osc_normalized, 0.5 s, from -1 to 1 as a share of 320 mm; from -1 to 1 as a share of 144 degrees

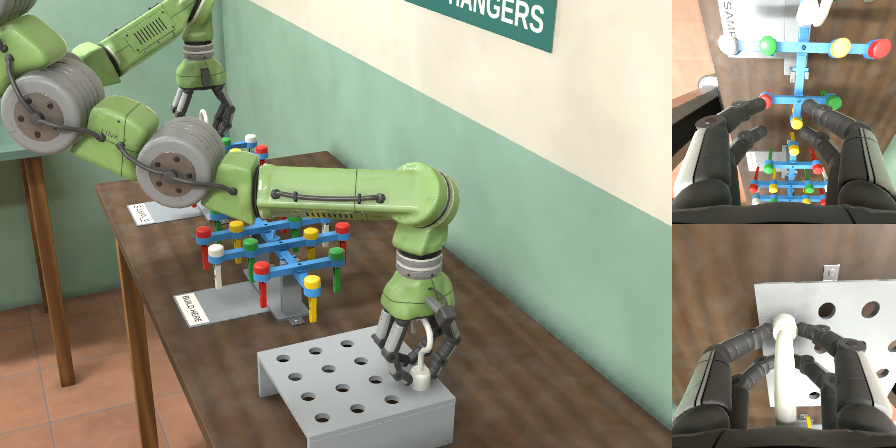R 553 -447 914, 0 0 -100, -100 -1 0, 22, tips 19 -18 146, 18 20 145, -18 6 141, -18 -6 141. L 461 313 1035, 0 0 -100, 100 1 0, 40, tips 18 28 147, 18 -28 147, -18 -28 147, -18 28 147. Base. Camera 76 -1335 1584, 34 84 -41, 93 -38 0

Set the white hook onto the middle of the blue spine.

[-0.004, 0.034, 0.099, 0.000, 0.000, 0.000, 0.89, 0.000, 0.006, -0.001, 0.000, -0.010, 0.000, 0.000, -0.005, 0.000, 0.000, 0.005, 0.000, 0.000, 0.000, 0.000, 0.000, 0.000, 0.000, 0.37, 0.000, 0.000, 0.000, 0.000, 0.000, 0.000, 0.000, 0.000, 0.000, 0.000, 0.000, 0.000, 0.000, 0.000, 0.000]
